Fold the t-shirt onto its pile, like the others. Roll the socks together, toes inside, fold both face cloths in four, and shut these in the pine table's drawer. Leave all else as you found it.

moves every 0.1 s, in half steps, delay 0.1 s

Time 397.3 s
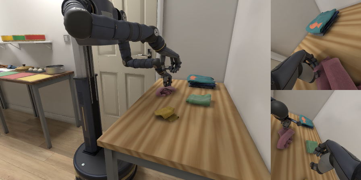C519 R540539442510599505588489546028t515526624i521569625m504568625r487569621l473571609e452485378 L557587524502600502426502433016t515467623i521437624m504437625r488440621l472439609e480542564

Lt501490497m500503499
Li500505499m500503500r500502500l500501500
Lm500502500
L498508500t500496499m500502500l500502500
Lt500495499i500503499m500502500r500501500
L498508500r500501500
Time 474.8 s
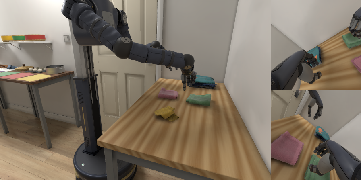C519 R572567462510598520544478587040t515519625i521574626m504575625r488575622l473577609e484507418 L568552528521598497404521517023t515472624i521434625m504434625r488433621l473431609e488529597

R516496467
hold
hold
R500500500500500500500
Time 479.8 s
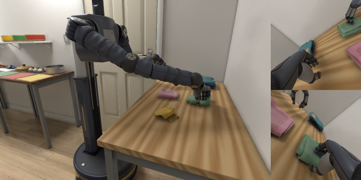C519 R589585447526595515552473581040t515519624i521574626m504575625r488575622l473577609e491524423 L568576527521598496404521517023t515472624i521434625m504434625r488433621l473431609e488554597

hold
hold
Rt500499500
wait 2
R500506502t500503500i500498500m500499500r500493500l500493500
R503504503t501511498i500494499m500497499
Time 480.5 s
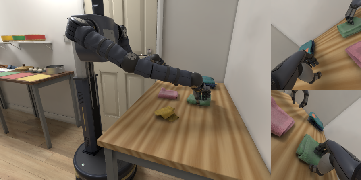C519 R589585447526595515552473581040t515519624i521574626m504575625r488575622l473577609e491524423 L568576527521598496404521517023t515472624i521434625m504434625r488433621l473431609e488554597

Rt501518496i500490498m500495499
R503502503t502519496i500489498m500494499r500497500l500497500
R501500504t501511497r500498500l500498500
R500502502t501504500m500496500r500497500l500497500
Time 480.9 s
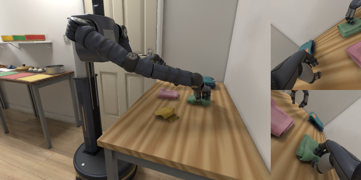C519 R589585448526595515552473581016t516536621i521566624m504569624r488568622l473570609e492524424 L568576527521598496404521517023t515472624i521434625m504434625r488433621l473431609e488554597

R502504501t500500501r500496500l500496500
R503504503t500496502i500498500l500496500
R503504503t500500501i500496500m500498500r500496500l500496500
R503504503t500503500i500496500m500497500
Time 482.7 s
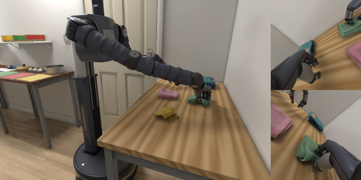C519 R591585450526595515552473581008t516538623i521561625m504562625r487557622l473559609e494522428 L568576527521598496404521517023t515472624i521434625m504434625r488433621l473431609e488554597

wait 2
R500494502502500500500
R498486507
R498482507502500500500m500494498l499499500
R497478505501500498500t500508498i499492498m500496499r500499500
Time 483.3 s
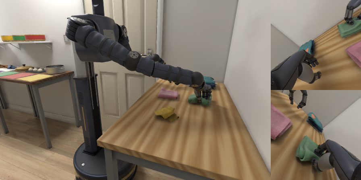C519 R591584451527595516552472581008t516538623i521561625m504562625r487557621l473558609e493523426 L568576527521598496404521517023t515472624i521434625m504434625r488433621l473431609e488554597

R498474507503500497500t500503499i499495498m500497499
R498474507504500499500t500504499r500499500
R497470505504498499500i500494498m500497499r500499500l500499500
R495464505506496500500
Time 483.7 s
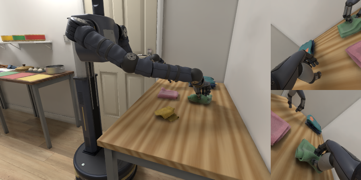C519 R590579452528594518552470580009t516537623i521561625m504561625r487556622l472558609e490524422 L568576527521598496404521517023t515472624i521434625m504434625r488433621l473431609e488554597

R493462506508496500500
R493462506508496500500
R493464506508496500500
R495462505506496500500
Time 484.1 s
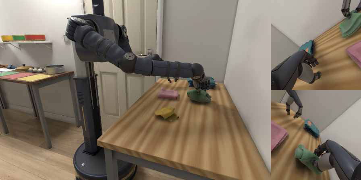C519 R589571453527593523549466580009t516536623i521560625m504561625r487555622l472557609e489524418 L568576527521598496404521517023t515472624i521434625m504434625r488433621l473431609e488554597

R495464505507496502500
R495466505508496500500
R495480505
R499494502
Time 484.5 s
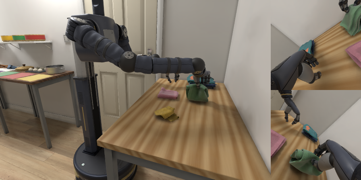C519 R588563455526592529547462580009t516536623i521560625m504561625r487555622l472557609e489522416 L568576527521598496404521517023t515472624i521434625m504434625r488433621l473431609e488554597

R500500500
hold
hold
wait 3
R493480496502498501500
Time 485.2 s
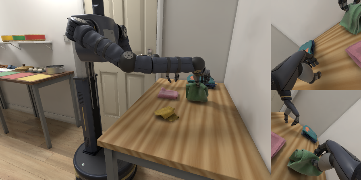C519 R588562455526592529547461579009t516536623i521560625m504561625r487555622l472557609e489522416 L568576527521598496404521517023t515472624i521434625m504434625r488433621l473431609e488554597

R487460489505496505500e496482476
R484450487505496505500
R484450487507496502500
R482452488507496502500
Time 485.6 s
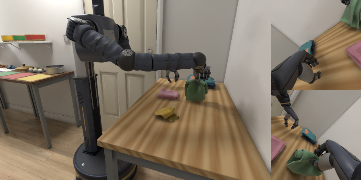C519 R586555453523592532546460579009t516536623i521560625m504561625r487555622l472557609e488520412 L568576527521598496404521517023t515472624i521434625m504434625r488433621l473431609e489554597

R485454489505496505500
R490472494
hold
R500502500502500500500
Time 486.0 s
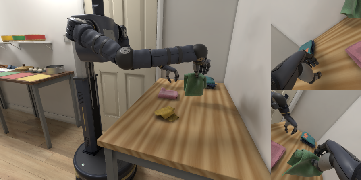C519 R582546451520591536545458579009t516536623i521560625m504561625r487555622l472557609e487517408 L568576527521598496404521517023t515472624i521434625m504434625r488433621l473431609e489554597

hold
R500500500
hold
hold
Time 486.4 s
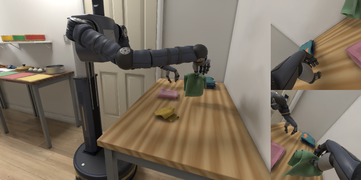C519 R582546451521591537545458579009t516536623i521560625m504561625r487555622l472557609e486518408 L568576527521598496404521517023t515472624i521434625m504434625r488433621l473431609e489554597

B499500500
B492500500
B480500500
B466500500
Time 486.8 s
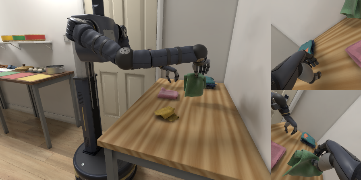C519 R582547452520591537545458579009t516536623i521560625m504561625r487555622l472557609e485517409 L568577528520598497404521517023t515472624i521434625m504434625r488433621l473431609e487554597

B454500500
B445500501
B441500501
B441500500
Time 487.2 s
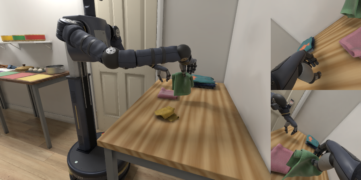C519 R564546459520591537545458579009t516536623i521560625m504561625r487555622l472557609e468517416 L550576535520598497404521517023t515472624i521434625m504434625r488433621l473431609e470554605

B445500500
B453500500
B463500500
B476500500
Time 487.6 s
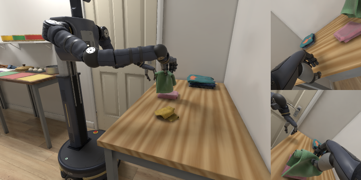C519 R541546469521591537545458579009t516536623i521560625m504561625r487555622l472557609e446518425 L527576544521598496404521517023t515472624i521434625m504434625r488433621l473431609e447554614

L503504497500500502500
L505504497
hold
hold
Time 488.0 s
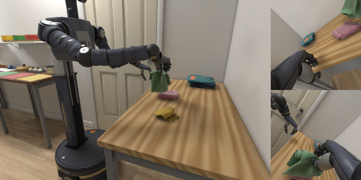C519 R536546471521591537545458579009t516536623i521560625m504561625r487555622l472557609e440518427 L521576547520598496404521517023t515472624i521434625m504434625r488433621l473431609e442554616

hold
hold
hold
hold
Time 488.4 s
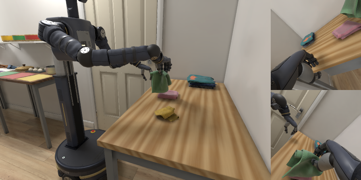C519 R536546471521591537545458579009t516536623i521560625m504561625r487555622l472557609e440517427 L521576546520598497404521517023t515472624i521434625m504434625r488433621l473431609e442554616

hold
hold
hold
hold
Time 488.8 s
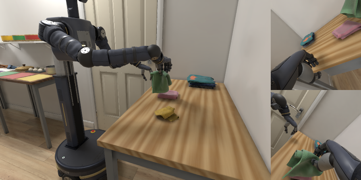C519 R536546471521591537545458579009t516536623i521560625m504561625r487555622l472557609e440518427 L522576546520598497404520517023t515472624i521434625m504434625r488433621l473431609e442555616

E499502
E493511
E488521
E487521
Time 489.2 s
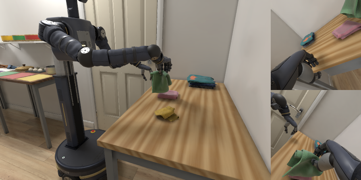C519 R536546471521591537545458579009t516536623i521560625m504561625r487555622l472557609e440518427 L522576546520598497404520517023t515472624i521434625m504434625r488433621l473431609e442555616

hold
hold
hold
hold
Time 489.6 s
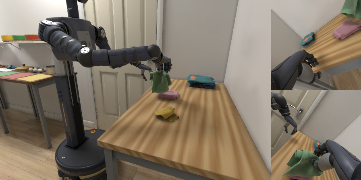C519 R536546471521591537545458579009t516536623i521560625m504561625r487555622l472557609e440518427 L522576546520598497404520517023t515472624i521434625m504434625r488433621l473431609e442555616

hold
hold
hold
hold
L476512484497504490500t500501500i500499500
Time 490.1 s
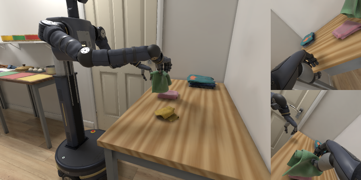C519 R536546471521591537545458579009t516536623i521560625m504561625r487555622l472557609e440518427 L522576546520598497404520517023t515472624i521434625m504434625r488433621l473431609e442555616

L454524466494508481500m500499500r500499500
L443528459495510476500
L443526459495510476500t500501500i500499500l500499500
L444528461494510479500
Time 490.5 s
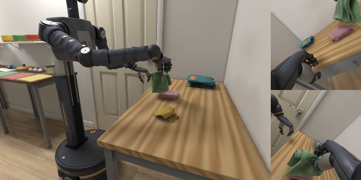C519 R536546471521591537545458579009t516536623i521560625m504561625r487555622l472557609e440518427 L514580540531595493408532521025t515473624i521433625m504433625r488433621l473431609e432557615

L446528460494510479500t500501500m500499500r500499500
L446528460493510477500l500499500e429508486
L448530460493510477500e429506480
L458534452493510477500
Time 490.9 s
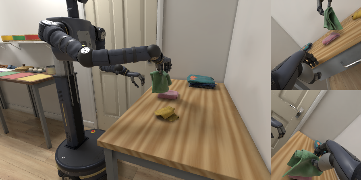C519 R536546471520591537545458579009t516536623i521560625m504561625r487555622l472557609e440518427 L503586531546588485416548525026t515474624i521433625m504432625r488432621l473430609e416560613

L468538443490510474500
L470542436490510474500e446512441
L470544436492512475500e491510463
L472542435490512476500e527512479
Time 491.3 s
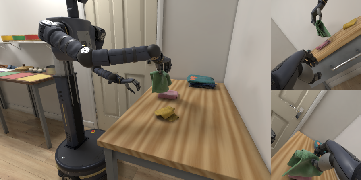C519 R536546471521591537545458579009t516536623i521560625m504561625r487555622l472557609e440517427 L495594519560577476428564528027t515474624i521433625m504432625r488432621l473430609e401562602

L477540438489510476500
L491530450490508480500
L507520462493508485500
L515518468495506489500
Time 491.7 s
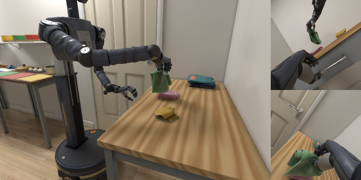C519 R536546471521591537545458579009t516536623i521560625m504561625r487555622l472557609e440517427 L491602505569564466443577528027t515474624i521433625m504432625r488432621l473430609e409565597

L516518470495504491500
L509510481496502495500
hold
L500500500
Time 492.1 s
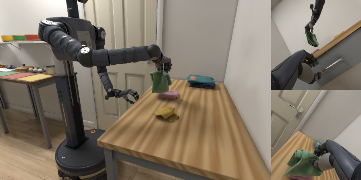C519 R536546471521591537545458579009t516536623i521560625m504561625r487555622l472557609e440517427 L494605499573557462449582527027t515474624i521433625m504432625r488432621l473430609e418567592

hold
hold
hold
hold
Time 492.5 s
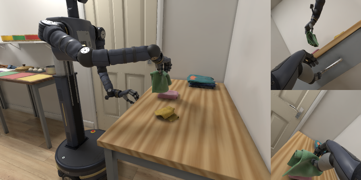C519 R536546471521591537545458579009t516536623i521560625m504561625r487555622l472557609e440517427 L494605499572557462449582526027t515474624i521433625m504432625r488432621l473430609e418567592

L498500501
hold
hold
hold
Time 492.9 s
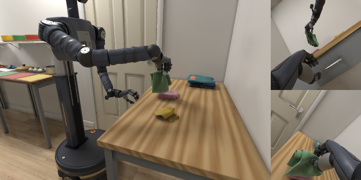C519 R536546471521591537545458579009t516536623i521560625m504561625r487555622l472557609e440517427 L494605499572557462449582526027t515474624i521433625m504432625r488432621l473430609e418567592

hold
hold
hold
hold
hold
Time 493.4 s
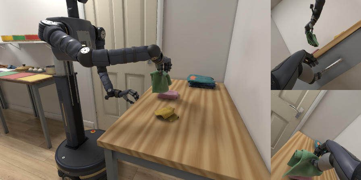C519 R536546471521591537545458579009t516536623i521560625m504561625r487555622l472557609e440517427 L494605499572557462449582526027t515474624i521433625m504432625r488432621l473430609e418567592

L502502499
L505506496
L507508496
L507508496
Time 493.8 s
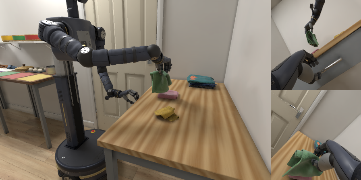C519 R536546471521591537545458579009t516536623i521560625m504561625r487555622l472557609e440517427 L494606499572557462449582527027t515474624i521433625m504432625r488432621l473430609e418567592

L507508496502498499500
L507508496
L507508496
L505508496
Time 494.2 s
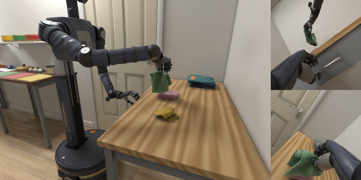C519 R536546471521591537545458579009t516536623i521560625m504561625r487555622l472557609e440517427 L496608498573558463449582527027t515474624i521433625m504432625r488432621l473430609e420567590

L505508496
L507506496
L507506496
L507506496
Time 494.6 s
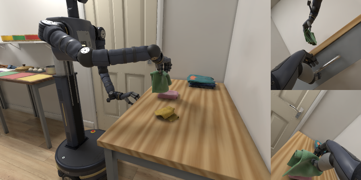C519 R536546471521591537545458579009t516536623i521560625m504561625r487555622l472557609e440517427 L497610497573558463449582527027t515474624i521433625m504432625r488432621l473430609e421568588

L507506496500498500500
L509506495
L509506495
L507508496
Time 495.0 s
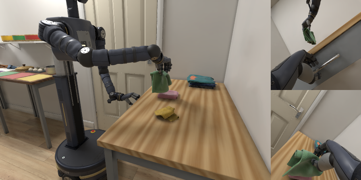C519 R536546471521591537545458579009t516536623i521560625m504561625r487555622l472557609e440517427 L499611496573558463449582526027t515474624i521433625m504432625r488432621l473430609e423568586

L507506496
L509506495
L508506498
L508506498
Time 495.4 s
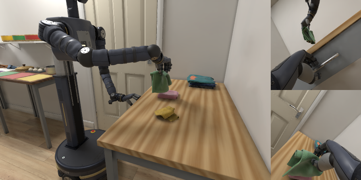C519 R536546471521591537545458579009t516536623i521560625m504561625r487555622l472557609e440517427 L501613495573558463449582526027t515474624i521433625m504432625r488432621l473430609e425568584

hold
L501500497
hold
L500500500
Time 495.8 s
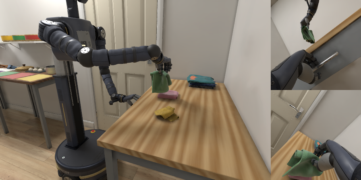C519 R536546471521591537545458579009t516536623i521560625m504561625r487555622l472557609e440517427 L502614495573558463449582526027t515474624i521433625m504432625r488432621l473430609e426568583

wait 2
Lt500496500i500504500m500505500r500505500l500505500
Lt501495499i500502499m500501499
Lt502484496i500508498m500504499r500504500l500504500
Lt501497500i500501500m500501500
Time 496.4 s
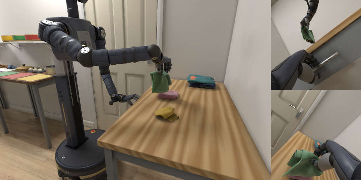C519 R536546471521591537545458579009t516536623i521560625m504561625r487555622l472557609e440517427 L502614495573558463449582526021t515471624i521435625m504435625r488435621l472433609e426568583

Lt501489497i500506499m500504499
Lt502483493i499509497m500506498r500504500l500504500
Lt501483493m500506498
Lt502478490i499512496m500507498r500504500l500504500
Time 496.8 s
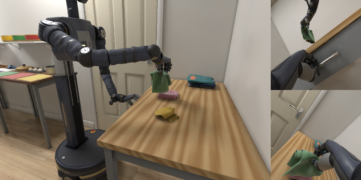C519 R536546471521591537545458579009t516536623i521560625m504561625r487555622l472557609e440517427 L502614495573558464449582526008t516462622i521440624m504438624r488437621l472435609e426568583

Lt502479490i500513495
Lt502478490i500514495m500505498r500502500l500502500
Li500514495m500505498r500503500l500502500
Lt502477489m501505498l500503500
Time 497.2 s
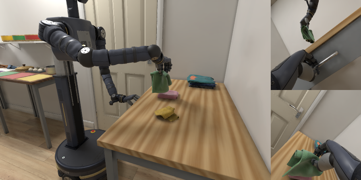C519 R536546471520591537545458579009t516536623i521560625m504561625r487555622l472557609e440517427 L502614495573558464449582526003t516459621i521442624m504442623r488441621l472439609e426568583

Li500514495m501505499r500503500
Lt502476489m501505499l500502500
Li499514495r500502500l501502499
Lt503475488m500505498r501505498l501502499
Li498515494m500506498
Ll500501500
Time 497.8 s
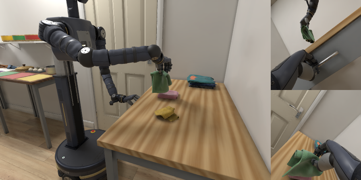C519 R536547470520591537545458579009t516536623i521560625m504561625r487555622l472557609e440517427 L503614494573558464449582526000t516459622i520444624m505445623r488445621l473442609e426568583

Lt503475487
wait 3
L492494502
L487494504
L480494508
L474494510
L466494513
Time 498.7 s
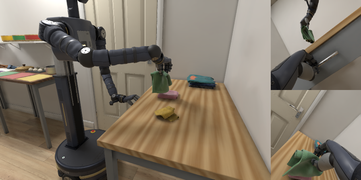C519 R537547470520591537545458579009t516536623i521560625m504561625r487555622l472557609e440517427 L502614494573558464449582526000t516458622i519444624m505445624r488445622l472442609e426568583

L455492518
L446494521
L444494522
L444494522
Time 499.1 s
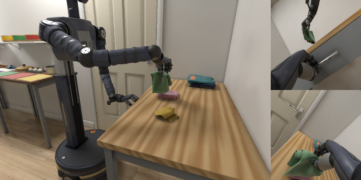C519 R537547470520591537545458579009t516536623i521560625m504561625r487555622l472557609e440517427 L497614497573558464449582527000t516458622i519444624m505445624r488444622l472442609e422568587

L444494522
L442494522
L442494522
L442494522
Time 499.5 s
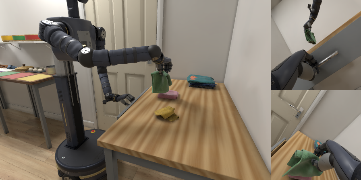C519 R537547470520591537545458579009t516536623i521560625m504561625r487555622l472557609e440517427 L488614500573558464449582527000t516458622i519444624m505445624r488444622l472442609e417567591

L442494522
L444494522
L444494522498502501500
L442494522
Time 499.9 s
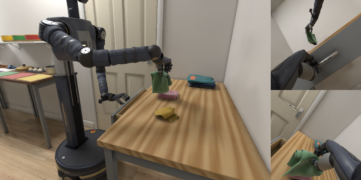C519 R537547470520591537545458579009t516536623i521560625m504561625r487555622l472557609e440517427 L479614504573558464449582527000t516458622i519444624m505445624r488444622l472442609e413566595

L442494522
L442494522500500500500
L442494522
L444494522
